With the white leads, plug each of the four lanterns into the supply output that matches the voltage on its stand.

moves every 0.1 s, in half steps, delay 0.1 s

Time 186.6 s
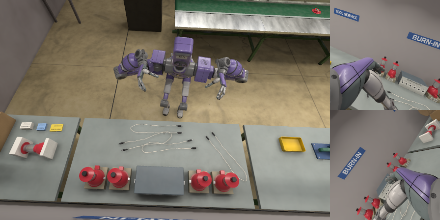C561 R483718419574512433432518429096t515488623i521606624m504606625r487607622e417765478 L586734414434555449449517584096t515512623i521394624m504394625r487393622e662762472

hold
Lm500502500
Li498500500m500519499r500511501
Li496500500m500544485r500542494
Li495500500m502555462r502564467
Lm502541456r503551448
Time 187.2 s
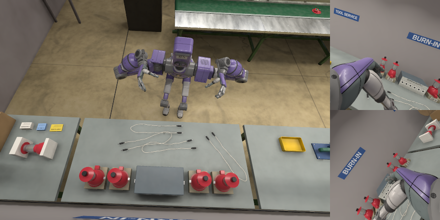C561 R482718419574512433432518429096t515488623i521606624m504606625r487607622e417765478 L586734414434555449449517584081t515512623i517394624m504438610r488437614e662762472

Li498500500m502518469r502524455
Lr501503476
Lm500501493r500500492
Lr500499496
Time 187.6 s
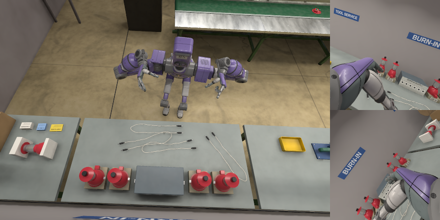C561 R482718419574512433432518429096t515488623i521606624m504606625r487607622e417765478 L586734414434555449449517584072t515512623i516395624m506456577r490460567e662762472

Rm500498500 Lr500500498
Ri498500500m500481499r500489501
Ri496500500m500456485r500458494
Ri495500500m502445462r502437467
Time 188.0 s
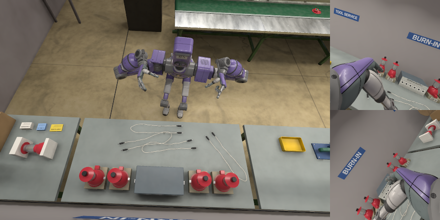C561 R482718419574512433432518429092t515488623i519606624m504584623r487591622e417765478 L586734414434555449449517584072t515512623i516395624m506457575r490460566e662762472

Rm502458456r503449447
Ri498500500m502482469r502477457
Rr501496479
Rm500499494r500499493
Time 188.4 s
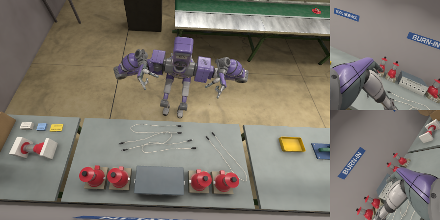C561 R482718419574512433432518429071t515488623i516605624m506544579r490540571e417765478 L586734414434555449449517584072t515512623i516395624m506457575r490460566e662762472

Rm500500495r500500495
R500498500 L500498500
R500490502e500490502 L500490502e501490504
R500480502e501480504 L500480502e501480504
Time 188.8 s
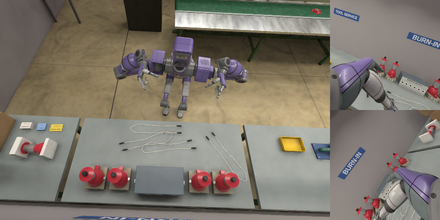C561 R482716419574512433432518429072t515488623i516605624m506544574r490540566e417764478 L586732415434554449449517584072t515512623i516395624m506457575r490460566e662761473

R502470502e501472504 L500470502e501468508
R500462502e503464504 L502462502e501462508
R500452502e506458501 L502454502e501452510
R500450502e506456501 L500450500e503450510
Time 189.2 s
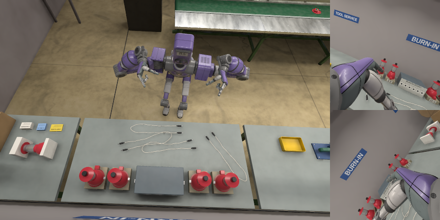C561 R483708420574512433432518428072t515488623i516605624m506544574r490540566e418757479 L587724415434555449449517584072t515512623i516395624m506457575r490460566e662753474

R502450500498500500500e503454504 L498450500498500500500e501446510
R500454500e503456506 L500454500e500450512
R500462500e501464506 L500462500e501458508
R500460500e503462504 L500460500e501458508
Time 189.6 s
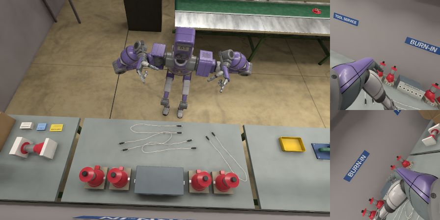C561 R483699420574512433432518428072t515488623i516605624m506544574r490540566e419748480 L587715415434554448449518584072t515512623i516395624m506457575r490460566e662743476

R500460500e503462504 L500462500e501458508
R500460500e503460504 L500458500e503458508
R500460500e503460504 L500458500e501454508
R500456500e504456502 L500456500e501450510
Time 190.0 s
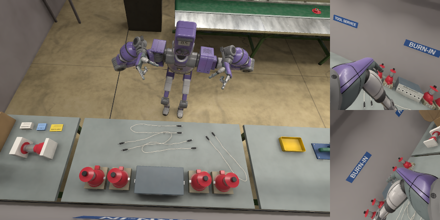C561 R483691420574512433432517428072t515488623i516605624m506544574r490540566e419740481 L587707415434554448449518584072t515512623i516395624m506457575r490460566e662733478

R500456500e504456502 L500456500e501452510
R500460500e502460502 L500460500e501456508
R500460500e501460504 L500460500e501456508
R500456500e504458502 L500456500e501454508
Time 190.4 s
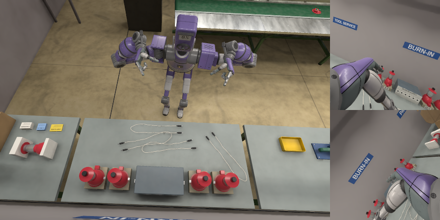C561 R483682420574512433433518428072t515488623i516605624m506544574r490540566e420732481 L587698415434554448449518584072t515512623i516395624m506457575r490460566e662724480

R500456500e504456502 L500456500e501454508
R500458500e501458504 L500458500e501456508
R500464500e501464504 L500464500e503462508
R500460500e501462504 L500460502e501456508
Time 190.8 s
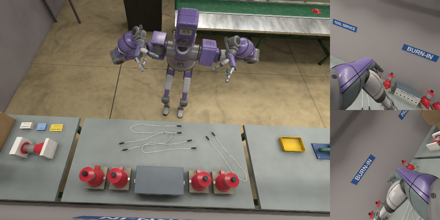C561 R483674420574512433432517428072t515488623i516605624m506544574r490540566e420723482 L587690415434554448449518584072t515512623i516395624m506457575r490460566e662715482

R500456500e503458504 L500456502e501452510
R500458500e501460506 L500458500e501454510
R500464502e501464506 L500462500e503458510
R500462502e501462508 L502464500e503458510
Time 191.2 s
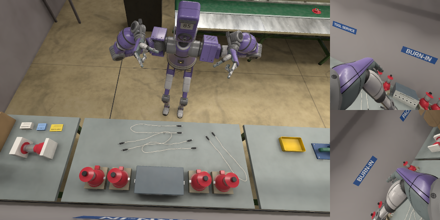C561 R483665420574511433432517428072t515488623i516605624m506544574r490540566e421715483 L586681415434554448449518584072t515512623i516395624m506457575r490460566e662705484

R500458500e501458510 L500458500e502452512
R500458500e501458510 L500458500e502452512
R500464500e503462510 L500464500e502454514
R500462500e502460512 L500462500e502452516
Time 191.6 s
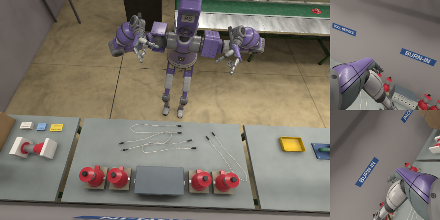C561 R483657420574511433433517428072t515488623i516605624m506544574r490540566e421707485 L587673415434554448449518584072t515512623i516395624m506457575r490460566e663695486

R500464498e502462512 L500464498e502450516
R499474496e499468520 L500474498e502458514
R499482496e499474520 L500482498e504466513
R499498496502500500500 L499496496502500500500
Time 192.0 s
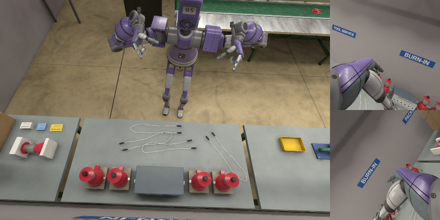C561 R483651420574511433432517428072t515488623i516605624m506544574r490540566e421700488 L587668415434554448449518584072t515512623i516395624m506457575r490460566e663686489

R499502496
hold
hold
hold
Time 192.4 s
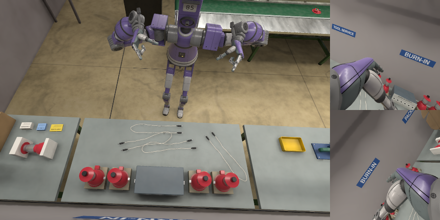C561 R482652419574512434433518428072t515488623i516605624m506544574r490540566e421700489 L586668414434555449449517584072t515512623i516395624m506457575r490460566e663685490

hold
R502498502 L500498500
R508500503501496496500
R518504502503490490500
R528508504506484485500
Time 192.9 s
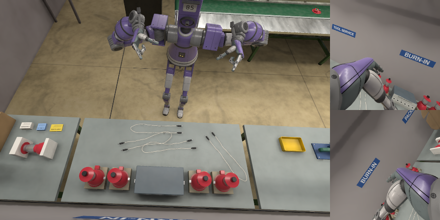C561 R484652419575511435434520427072t515488623i516605624m506544574r490540566e421701488 L586668414434555449449517584072t515512623i516395624m506457575r490460566e663685490

R539510509507476479500e500514502
R549512514510470471500e500520502
R556512521513464463500e502526500
R561508528516458454500e502534498
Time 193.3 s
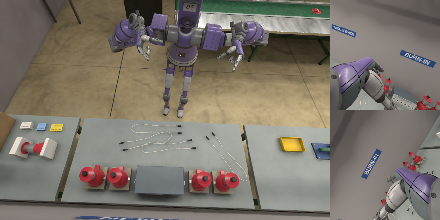C561 R492654422586500450452534419072t515488623i516605624m506544574r490540566e422705488 L586668414434555449449517584072t515512623i516395624m506457575r490460566e663685490

R560502536521454446500e502540500
R553494541526452439500e504542501
R544482548529450429500e505544505
R530472550537448418500e505552509
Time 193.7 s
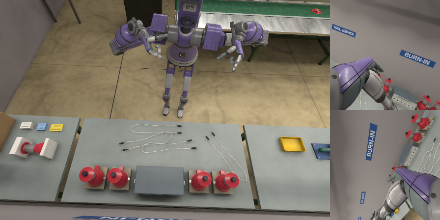C561 R505652430592469477499557418072t515488623i516606624m506544574r490540566e422713488 L586668414434555449449517584072t515512623i516395624m506457575r490460566e663685490

R506462547544448411500e507554511
R481454538551448404500e508558513
R454454524555450400500e512560518
R429458507560450393500e513562524
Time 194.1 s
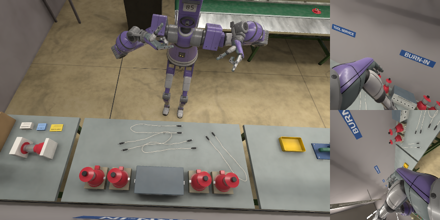C561 R503643440561422487564558450072t515488623i516606624m506544574r490540566e424724491 L586668414434555449449517584072t515512623i516395624m506457575r490460566e663685490

R403472485565452389500e514562530
R380494460572454384500e516564534
R366524442576458383500
R358562425580462379500
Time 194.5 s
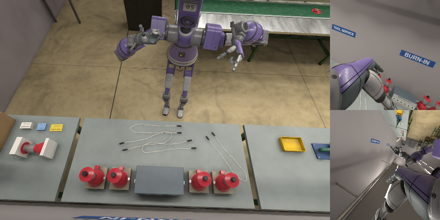C561 R480638434499411454600501495072t515488623i516606624m506544574r490540566e426736499 L586668414434555449449517584072t515512623i516395624m506457575r490460566e663685490

R363600420580466379500e520556551
R373640419584470378500e519552555
R390672431586478382500e519546559
R410700446588484384500e519538559
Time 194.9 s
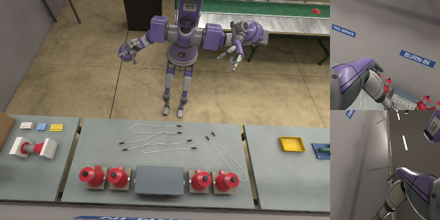C561 R448668415461483410560421489072t515488623i516606624m506544574r490540566e430746510 L586668414434555449449517584072t515512623i516395624m506457575r490460566e663685490

R435714469587490390500e519530559
R462722495588494397500e517524559
R477718523587498404500e515518558
R476700543582504416500e513512556
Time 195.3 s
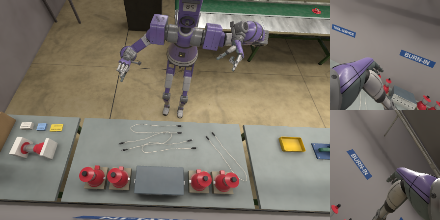C561 R440710412478553418505417445072t515488623i516606624m506544574r490540566e434752523 L586668414434555449449517584072t515512623i516395624m506457575r490460566e663685490

R464684560576508427500e509506554
R461656570569508436500e506500549
R467638580564508442500e506496545
R481606582555506447500e505494541
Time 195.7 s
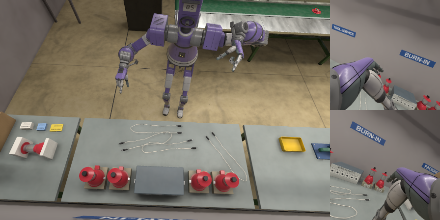C561 R434747426514589456468462413072t515488623i516606624m506544574r490540566e436753534 L586668414434555449449517584072t515512623i516395624m506457575r490460566e663685490

R491586584547504452500
R496566578540502457500
R499548570533502462500
R502534561528502467500
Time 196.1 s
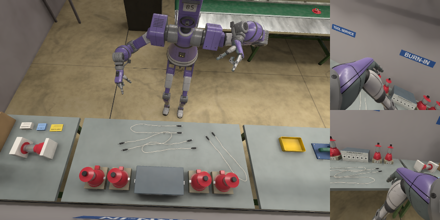C561 R434764444543589484460503408072t515488623i516606624m506544574r490540566e438752541 L586668415434555449449517584072t515512623i516395624m506457575r490460566e663685490

R503524551522500473500
R503516539515500478500
R502510529510500485500
R502504516507500493500
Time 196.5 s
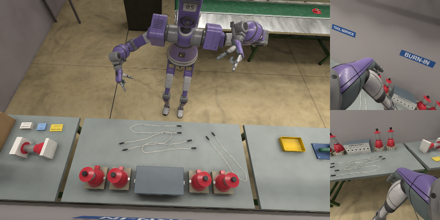C561 R435769454559580495462523410072t515488623i516606624m506544574r490540566e439752545 L586668414434555449449517584072t515512623i516395624m506457575r490460566e663685490

R501502506
hold
hold
hold
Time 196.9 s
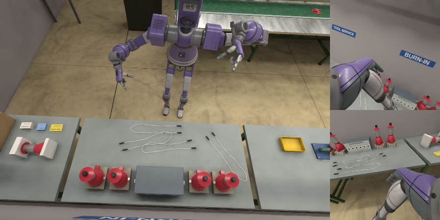C561 R436769456561579497462526411072t515488623i516606624m506544574r490540566e439752545 L586668414434555449449517584072t515512623i516395624m506457575r490460566e663685490

Rt500505501i500495501 L504518501502502498500t500495501i500505501
Rt500511501i500490501 L510538501506506497500t500489501i500511501
Rt500512501i500489501 L520562503509510495500t500488501i500511501
Rt500511500i499487496 L528580504513512496500t500489500i500512496
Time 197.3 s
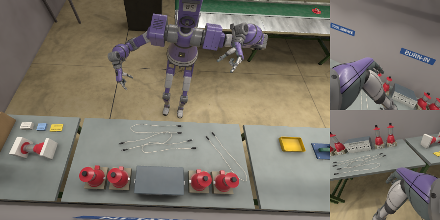C561 R435769456561579497462526411057t515498624i516596625m506544574r490540566e439752545 L589675415433558453452515587057t515502624i516405625m506457575r490460566e664697484

Rt500510494i499487488 L530594504515512494500t500490494i500513487e471662444
Rt500512487i501486483 L531600506515514492500t500488487i500514483e461644473
Rt500511484i501490487 L533604508515514492500t501489483i501511487
Rt501509488i502490494 L533602508517514492500t501491487i501510494
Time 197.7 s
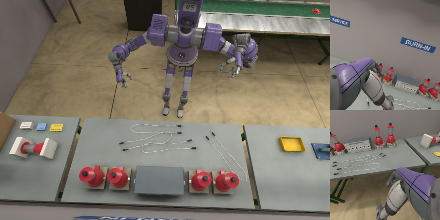C561 R435769456561579497462526411031t516514611i516577608m506544574r490540566e439752545 L596697417431565467462507592031t516486610i516424608m506457575r490460566e656729476

Rt501511493i501490498 L533604506517514492500t501489494i501510499
Rt501510497i501495499 L533604506517516492500t501489498i501505500
Rt501510499i500495500 L533602506515514492500t501490499i501505500
Rt500501499i500498499r500500499 L533602506515514490500t499500499i500503499m500500499
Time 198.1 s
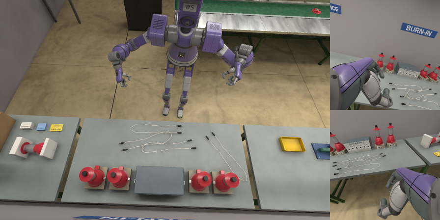C561 R436769456561579497462525411017t517524606i517569607m506544574r490540566e439752545 L602716419432571481472499596016t517475607i517431608m506457575r490460566e648747484

Rt500506498i502489496m500500498r500500498 L531602506515514492500t500494497i502512495m500500497r500499498
Rt500497500i500498500m501500500r501500500 L531600506515516492500t500503500i500502500m501500500r500500501
Rt501502501m500500501r500500501 L531604506515516492500t501498501m500500501r500500501
Rt500502500i500498501m500500501r500500501 L531602506515514492500t500500501i499499501r500500501
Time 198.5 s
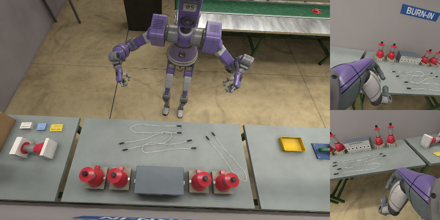C561 R436769456561579497462525411013t517526606i518565607m506544574r490540566e439752545 L609740421435576498483489598013t517474606i518435607m506457574r490460566e642756495

Rt501513496i502488495m500500497r500500498 L531600506515514492500t501489496i502510495m500500498r500500497
Rt500501500i500500501m499500500r500501500 L533602506517514492500t500499500i500499500m500499500r500500499e486514532
Ri499505502m500500501r500500501 L529596506515514492500t500501501i499496502m500500501r500500501e489510525
Rr500500501 L528590506513512494500e493506519
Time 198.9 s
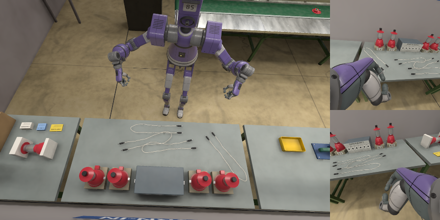C561 R436769456561579497462525411007t517531606i518562607m506543574r490540566e439751545 L615758422439578511491480598008t517470605i518437607m506456574r490460565e639759502

L520568505511510493500r500500501e500502514
L514546504507506495500
L508524501
hold
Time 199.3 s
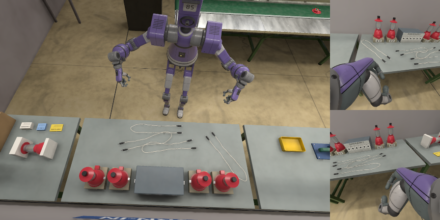C561 R436769456561579497462525411011t517528606i517565608m506543574r490540566e439751545 L618769423442579518496475597011t517472606i517435608m506457575r490460566e639760504

L500500500500500500500
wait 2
B501502500
B503505501
B506509502
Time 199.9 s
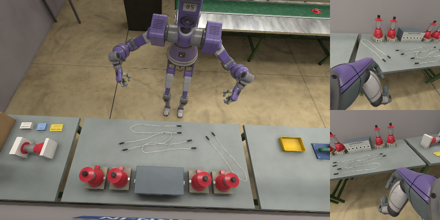C561 R436769455561579497462525411011t517528606i517565608m506543574r490540566e439751544 L619769423442579518495475597011t517472606i517435608m506457575r490460566e640760503

B509513503
B511517504
B513520505
B515523505
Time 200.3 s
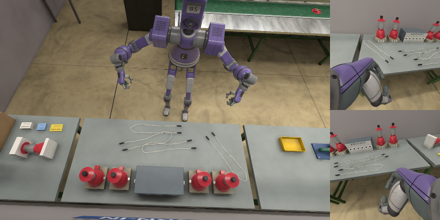C561 R442769449561579498463526410011t517528606i517565608m506543574r490540566e445751538 L626769418442579517494475597011t517472606i517435608m506457575r490460566e646760499

B518526506
B519529506
B521532507
B522534508
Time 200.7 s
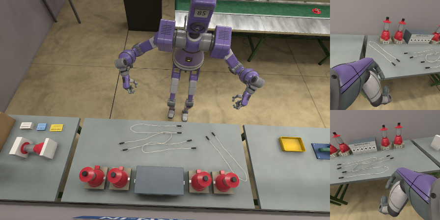C561 R454769437561579499465526410011t517528606i517565608m506543574r490540566e454751527 L638769410441579516493475596011t517472606i517435608m506457575r490460566e656760491

B524537509
B525538508
B525539508
B526541509
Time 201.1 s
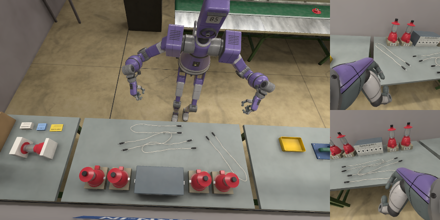C561 R470769423561579500467526409011t517528606i517565608m506543574r490540566e468751512 L654769400441579515490475596011t517472606i517435608m506457575r490460566e670760481

B527542510
B527541509
B527541509
R498500500 B527541509
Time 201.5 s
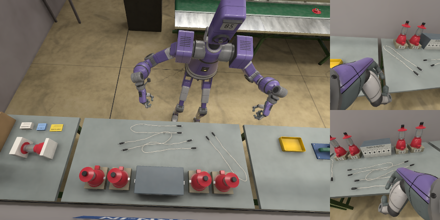C561 R487769407561579502470526408011t517528606i517565608m506543574r490540566e483751496 L672769389440579513488475596011t517472606i517435608m506457575r490460566e686760471

B527541509
B526540509
B524537509
B523536508
